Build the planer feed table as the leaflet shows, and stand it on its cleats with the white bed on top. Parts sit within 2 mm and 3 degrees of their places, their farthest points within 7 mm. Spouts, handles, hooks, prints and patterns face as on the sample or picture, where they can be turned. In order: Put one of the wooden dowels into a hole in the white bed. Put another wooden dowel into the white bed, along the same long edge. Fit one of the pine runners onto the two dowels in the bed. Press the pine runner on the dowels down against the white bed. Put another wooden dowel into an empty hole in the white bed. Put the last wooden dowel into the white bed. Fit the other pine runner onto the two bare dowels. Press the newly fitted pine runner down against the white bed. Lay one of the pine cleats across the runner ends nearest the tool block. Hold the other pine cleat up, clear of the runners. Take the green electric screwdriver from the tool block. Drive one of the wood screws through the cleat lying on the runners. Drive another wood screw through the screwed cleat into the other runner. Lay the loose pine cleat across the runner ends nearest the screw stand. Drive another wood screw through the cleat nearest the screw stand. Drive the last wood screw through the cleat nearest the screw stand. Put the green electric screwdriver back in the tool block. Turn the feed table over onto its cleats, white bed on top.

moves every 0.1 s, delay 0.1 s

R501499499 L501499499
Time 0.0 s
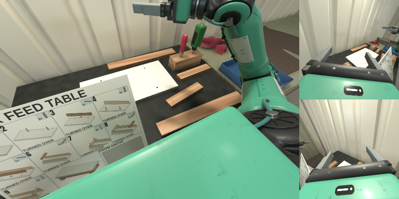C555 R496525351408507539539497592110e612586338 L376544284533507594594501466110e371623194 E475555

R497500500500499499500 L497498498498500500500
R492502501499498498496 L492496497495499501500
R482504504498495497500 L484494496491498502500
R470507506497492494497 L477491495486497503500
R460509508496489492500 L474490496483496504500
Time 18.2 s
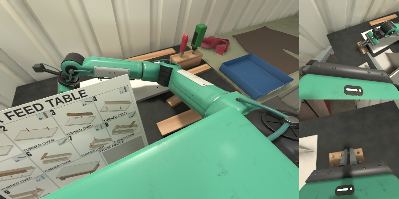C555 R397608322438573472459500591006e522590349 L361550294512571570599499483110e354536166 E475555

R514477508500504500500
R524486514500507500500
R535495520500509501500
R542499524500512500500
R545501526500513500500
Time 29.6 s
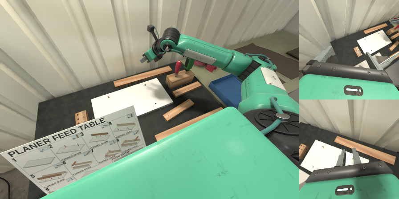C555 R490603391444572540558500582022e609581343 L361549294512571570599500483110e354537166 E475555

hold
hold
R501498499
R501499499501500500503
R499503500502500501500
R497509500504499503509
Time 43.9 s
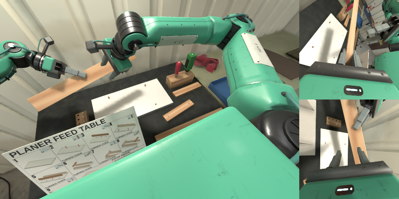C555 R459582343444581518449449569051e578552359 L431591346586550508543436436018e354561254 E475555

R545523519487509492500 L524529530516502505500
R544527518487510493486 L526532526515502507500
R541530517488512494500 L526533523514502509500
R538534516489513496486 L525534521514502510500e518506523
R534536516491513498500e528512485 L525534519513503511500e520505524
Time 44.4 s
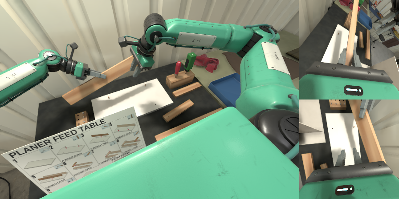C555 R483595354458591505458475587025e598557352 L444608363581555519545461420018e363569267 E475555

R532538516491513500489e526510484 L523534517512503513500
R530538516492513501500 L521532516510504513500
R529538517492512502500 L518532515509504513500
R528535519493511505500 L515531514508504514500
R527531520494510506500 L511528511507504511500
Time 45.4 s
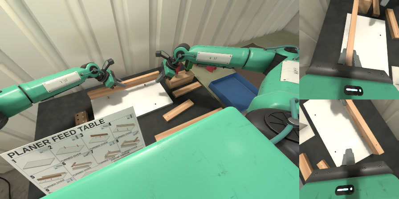C555 R510628373449586497494500600000e622567335 L459639376560575528542500409018e380573284 E475555

hold
hold
L499498499500500500500
hold
hold
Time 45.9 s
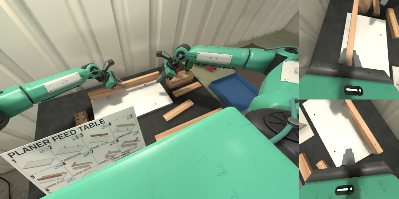C555 R511628373449586497494500600000e622567335 L459640377560575528542500409018e380573284 E475555

L500498498
hold
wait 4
R499498498 L498497498
R498498497
hold
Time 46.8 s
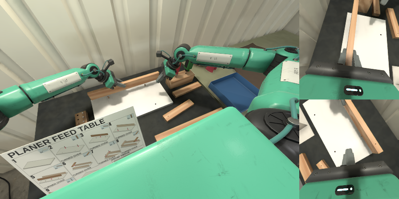C555 R511628373449586497494500600000e622567335 L459639376560575528542500409018e380573284 E475555

hold
R500499499
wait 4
L499501498
L498504497500499499500
L498504496
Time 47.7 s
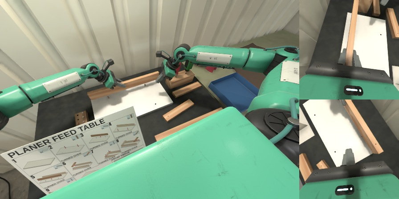C555 R510628373449586497494500600000e622567335 L459640376560575528542500409018e380573284 E475555

L498503496
hold
hold
hold
L500500499500500499500
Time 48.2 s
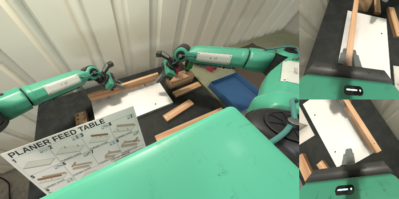C555 R510628373449586497494500600000e622567335 L458642376560574528543500410018e380574283 E475555

L500503499
L499505498
L500507498
L500507498
L500506499
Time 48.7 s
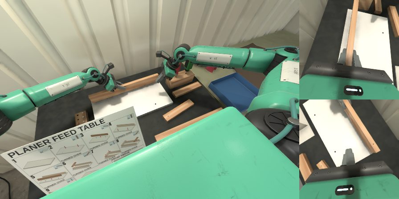C555 R510628373449586497494500600000e622567335 L459645376561574528543499410018e380576283 E475555

L499505499500500499500
hold
hold
hold
R497499501500499500500 L499501499
R495499503500498500500 L499499499500500500513
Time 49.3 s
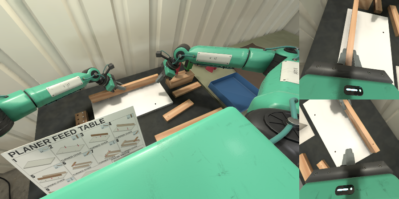C555 R510628374449586497494500600000e622567335 L458645376561574528543499410018e380577283 E475555

R491499505500496500500
R487499507500494500500 L500497498
R482500510501491500500 L500493497
R479500512501489500500 L499488498
R477500515500489500500 L498480498
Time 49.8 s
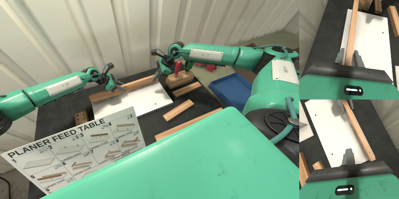C555 R504629378450586491482500598000e615569340 L458644376561574528543499410031e380576283 E475555

R477500516500489500500e468504520 L495475496500500501500
R479500514500490500500 L486478492499500503500e491479497
R481500511501491500500 L477484488498500505483
R485502509501493500500 L468491483497500507500
R489504507500494500500 L461497480496500508479
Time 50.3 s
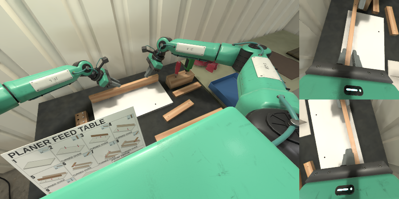C555 R492630386452586481463500593000e601571349 L451634372557578527543500410014e375567280 E475555

R491507505500495500500 L463499482496500508500
R493509503501497500500 L470501484497500507500
R497510502 L479505489498500505500
R499509500 L487509493499500503500
R500507499 L494510495
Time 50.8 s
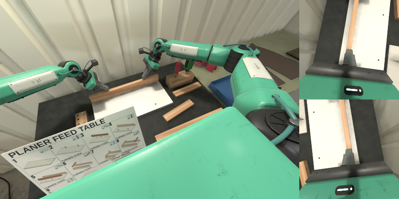C555 R489634389454586479458500591000e594574351 L435635365547585522543500410000e368561274 E475555

L498506497
R500500499 L499502499
L500500499
hold
hold
hold
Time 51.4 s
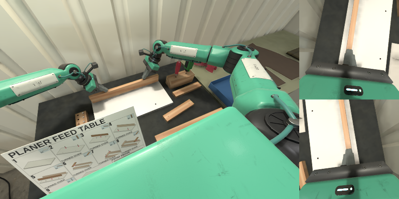C555 R489636389454586479458500591000e594575351 L434638364546586522543500410000e367562273 E475555

hold
L500499499
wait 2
R500501498 L500501499
R500503498 L500504499
R500505499 L500505499
R499506499 L500508499
R499508499 L500510499
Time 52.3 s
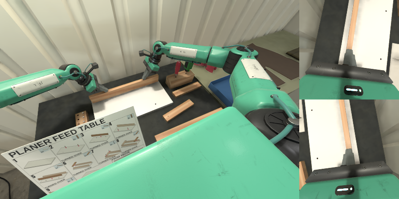C555 R489637389453586479458499591000e593576352 L434639365546586523543500410000e367563274 E475555

R499509499 L500511499
R499511499 L500513499
R499512499 L500514499
R499513499 L500515499
R499514499 L500516499
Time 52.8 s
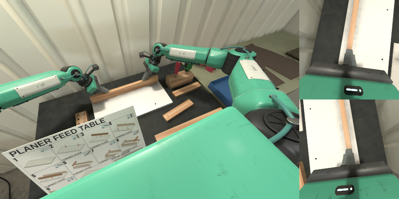C555 R489640390453586479458499591000e592577353 L434641365547585523543501410000e368565275 E475555

R499516499 L500518499
R499518499 L500520499
R499521499 L500523499
R499523499499499498500 L500525499
R499525499 L500526499
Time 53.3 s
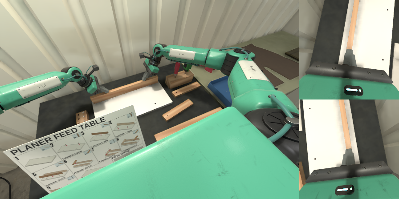C554 R488640392452585480458498591000e591578354 L434642367547585524543502410000e367567277 E475555

R499526499 L500527499
hold
hold
R499520499 L500522499
R499513499 L500515500496500502500
R498498499 L500501500
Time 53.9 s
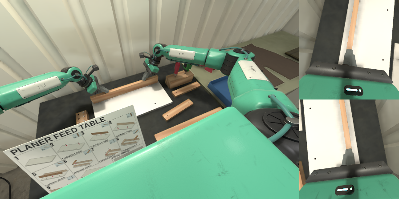C554 R488640391452585479458498591000e591578354 L434642367547585524543502410000e367567276 E475555

R497483499 L500483499498500502500
R491472494 L495464496501497501500
R486470485501501500510 L491450489502492500500
R477482475500501501509 L484452483503488499500
R467496470499500502513 L479458482503485498500e480470472
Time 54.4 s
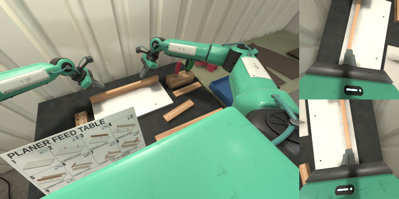C555 R484630385454586479458500591009e592574352 L432626362544585527550501414000e364557270 E475555

R460504468 L476463483503483497500e480473468
R459505468499500502506 L477464484503483497500
R458505466498500503500e474506506 L477463483503483498500
R460505465498500503505 L478462482503483498500
R460504465499500503500 L478461482503483497500
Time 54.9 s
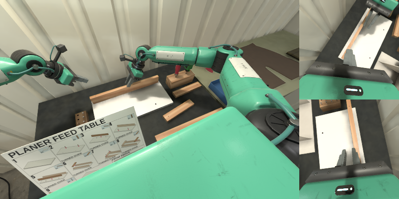C555 R463632368450584476458501591024e582577355 L419605353536581545575503434000e354542252 E475555

R460505465499500503506 L477463483503483497500
R459505466499500502500 L477463483503483498500
R459505466499500502506 L477463483504483498500
R460504466499500503500 L477462483504484498500e495487469
R461504466498501503505 L478463483503484498500e497487472
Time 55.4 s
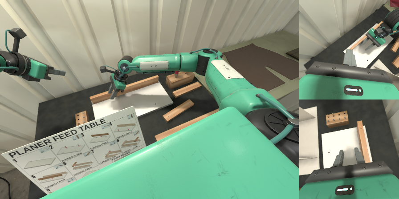C555 R441635350447581474458501591036e565582357 L406584344523576560592503461000e348533232 E475555

R461504466498501503500 L481467484502485498500
R460505466499500503505e461507497 L485472487502488498500
R460505467499500503500 L490482492502492499500
R460504467499500503500 L495491496501496500500
R461505467499500503500 L499496498
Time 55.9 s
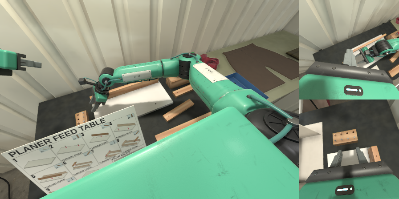C555 R419637331443577472458502591046e545586356 L398570338511573567598501483000e347528220 E475555

R463504467499500502500
R467503471499500502500 L502499499500500500500
R473502476499501502500
R484501484
R492500492500500501500
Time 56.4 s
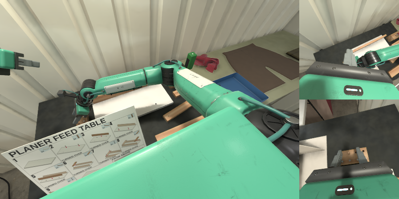C555 R401640316440575471459503591046e526590350 L397569338511573567599501483000e347528219 E475555

R498499497
R501499499500500501500
hold
hold
hold
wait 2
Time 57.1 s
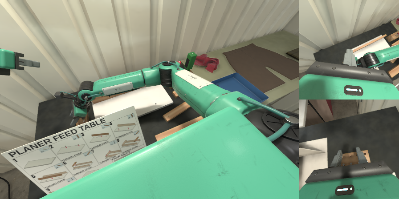C555 R399640315440574471459502591046e524591349 L397569338511573567599501483000e347528219 E475555

R503500500 L503500500
R503500501 L504500500
L503499500
hold
R502499499
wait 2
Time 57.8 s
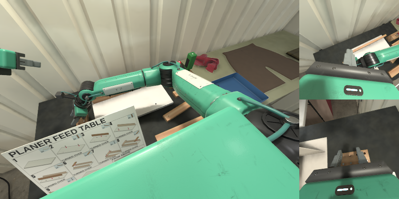C555 R400640315440574471459502591046e525591349 L398569338511573567599501483000e347528219 E475555

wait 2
R501502499500500500488
R502507498500500501474
R503512497501500502500
R503515497
R502516497
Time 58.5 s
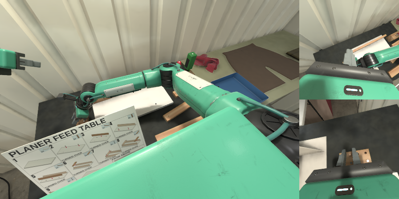C555 R400643315439574471458501591020e525593349 L398569338511573567599501483000e347528219 E475555

R502515498
R501510499
R501505500500500501497
R501502499500500501497
hold
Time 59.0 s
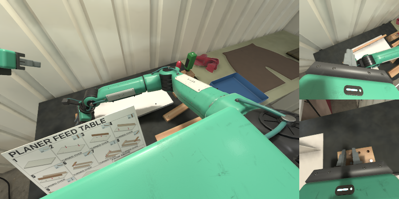C555 R400650314438573471458501591017e525597347 L398569338511573567599501483000e347528219 E475555

hold
R502499500500500500483
hold
hold
hold
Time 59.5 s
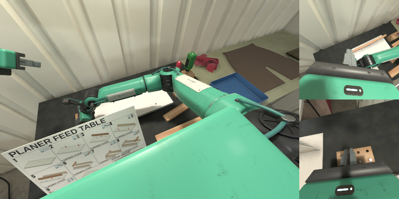C555 R400650314438573471459501591006e526597347 L398569338511573567599501483000e347528220 E475555

hold
hold
hold
hold
R501494499
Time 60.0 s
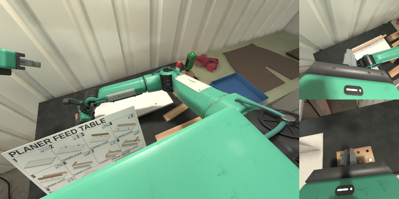C555 R400650314438573471459501591006e526597347 L398569338511573567599501483000e347528220 E475555

R501487499
R503477500
R506472501
R516477503
R527488504500500499500e522490510
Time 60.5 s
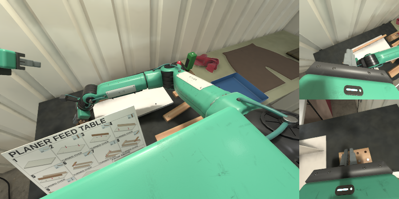C555 R401642314438573471459500591006e527593349 L398569338511573567599501483000e347528219 E475555

R538496508
R546501510
R551504510500499500500
R551503510
R551503510
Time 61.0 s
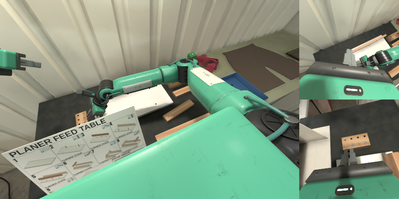C555 R422640319438573472459500591006e547591354 L398570338511573567599501483000e347528219 E475555

R551503510e550494501
R551503510e550493499
R549503510e548493496
R543503509
R534502507
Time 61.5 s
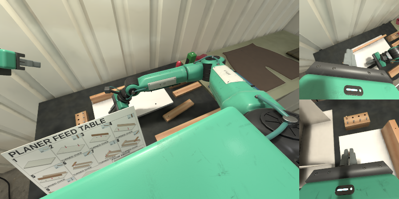C555 R449642325438573472458500591006e574588354 L398569338511573567599501483000e347528219 E475555

R522501504
R512500502
R505500500
hold
hold
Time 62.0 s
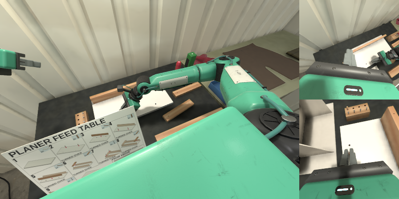C555 R460643328439573471458500591006e585586352 L398570338511573567599501483000e347528219 E475555

hold
hold
hold
hold
hold
hold
R500499499
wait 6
R495500496
R489502494500500501500
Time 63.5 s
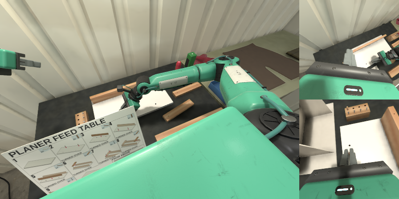C555 R459643328439574471458500591006e585586352 L398570338511573567599501483000e347528219 E475555

R482503491
R478503489
R481506491500500501500
R489508494
R496508497
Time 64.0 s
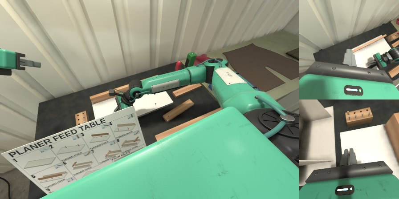C555 R450646323438573471458500591006e576590353 L398570338511573567599501483000e347528219 E475555

R500507499
hold
hold
hold
R501502499
R501505499
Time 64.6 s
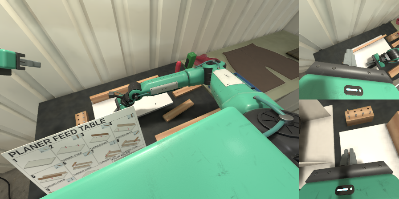C555 R449648323437572471458500591006e574592352 L398570338511573567599501483000e347528219 E475555

R501506499e498500500
R501506499
hold
hold
hold
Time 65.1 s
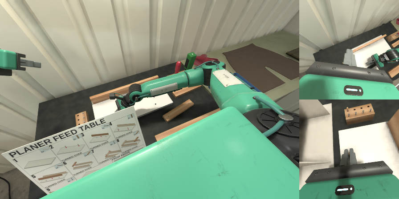C555 R449651323437572471458500591006e574593352 L398570338511573567599501483000e347528219 E475555

R501503498
R501504498
R501506498
R501507498
R501509498
R501510498
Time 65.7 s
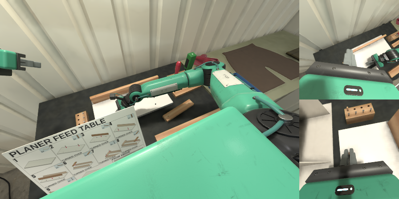C555 R449652323437572471458499591006e574593352 L397570338511573567599501483000e347528220 E475555

R501511498
R501513498
R501514498
R500500500500500500500
R501500499500500499500
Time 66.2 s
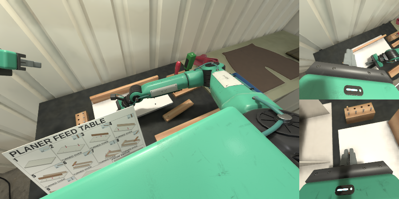C555 R448653324436571471458499591006e574594352 L397570338511573567599501483000e347529220 E475555

hold
hold
hold
hold
R501500499500500499516
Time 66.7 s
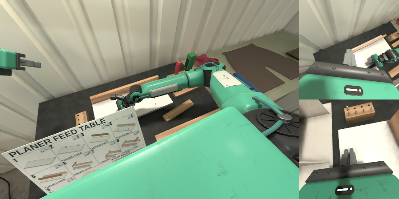C555 R449653323436572471458500591006e574594352 L398570338511573567599501483000e347528219 E475555

R501500498
hold
hold
hold
R501495500
R500489500
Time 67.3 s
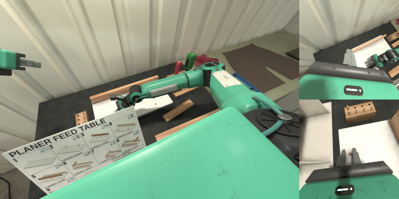C555 R449653323437572471458500591022e574594352 L398570338511573567599501483000e347528219 E475555

R498482499501500499500
R495476498501500499506
R486478494500500499500
R476485490500500499506
R465492487e461501504
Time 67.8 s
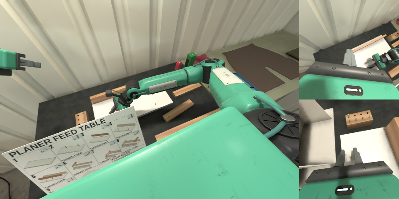C555 R446644322438573471458500591028e571591354 L398570338511573567599501483000e347528219 E475555

R458495485500501500507e454503502
R455497484e451504499
R455497483500500500505
R455497483
R456497484
